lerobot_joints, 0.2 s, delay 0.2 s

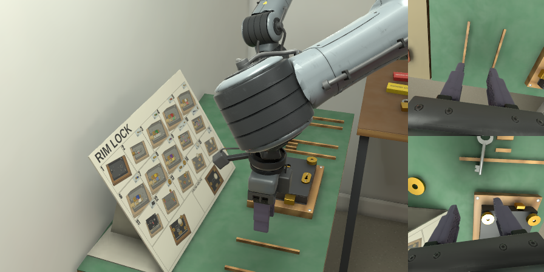R joints 76 29 -114 107 -64 -20 64, 357 -128 90, -1 0 -100, -98 -22 1, 58. L joints 76 57 -112 129 -67 -27 -22, 283 250 130, 0 0 -100, 0 -100 0, 40. Torso joints 594. Base. Camera 124 1078 826, 27 -81 -52, -95 -31 -2
{"right_j1.pos": 75.9, "right_j2.pos": 28.7, "right_j3.pos": -113.6, "right_j4.pos": 107.3, "right_j5.pos": -64.3, "right_j6.pos": -20.3, "right_j7.pos": 63.7, "right_grip.pos": 62, "left_j1.pos": 75.6, "left_j2.pos": 56.8, "left_j3.pos": -112.5, "left_j4.pos": 128.9, "left_j5.pos": -66.5, "left_j6.pos": -27.5, "left_j7.pos": -22.0, "left_grip.pos": 42, "t1.pos": 593.8, "forward.pos": 0.0, "left.pos": 0.0, "turn_left.pos": 0.0}

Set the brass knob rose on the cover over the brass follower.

{"right_j1.pos": 76.9, "right_j2.pos": 26.4, "right_j3.pos": -110.3, "right_j4.pos": 89.3, "right_j5.pos": -63.6, "right_j6.pos": -11.5, "right_j7.pos": 62.2, "right_grip.pos": 62, "left_j1.pos": 75.6, "left_j2.pos": 56.8, "left_j3.pos": -112.5, "left_j4.pos": 128.9, "left_j5.pos": -66.6, "left_j6.pos": -27.4, "left_j7.pos": -22.0, "left_grip.pos": 42, "t1.pos": 593.6, "forward.pos": 0.0, "left.pos": 0.1, "turn_left.pos": 0.0}
